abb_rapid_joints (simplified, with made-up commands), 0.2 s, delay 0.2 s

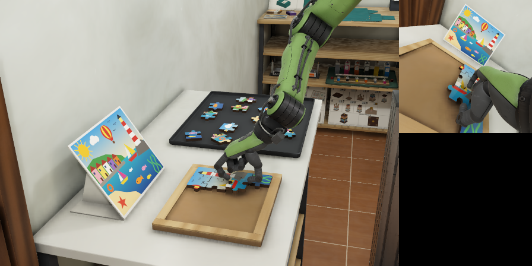R joints -19 38 84 -70 106, 274 -524 27, 3 0 -100, -8 -100 0, 27, tips 16 19 107, 17 77 109, 6 45 63, -11 43 56. Torso joints 894. Base. Camera 1302 -346 623, -88 -24 -40, -25 97 -3
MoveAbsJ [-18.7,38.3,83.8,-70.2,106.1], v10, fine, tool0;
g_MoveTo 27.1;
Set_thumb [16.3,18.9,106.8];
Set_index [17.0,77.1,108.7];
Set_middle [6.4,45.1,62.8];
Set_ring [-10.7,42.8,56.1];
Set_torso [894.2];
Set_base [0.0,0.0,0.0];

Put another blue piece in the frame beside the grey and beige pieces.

MoveAbsJ [-18.5,38.0,82.9,-69.1,105.5], v30, fine, tool0;
g_MoveTo 12.2;
Set_thumb [16.7,26.4,104.6];
Set_index [18.1,67.3,105.8];
Set_middle [6.4,44.3,63.1];
Set_ring [-10.2,42.4,56.0];
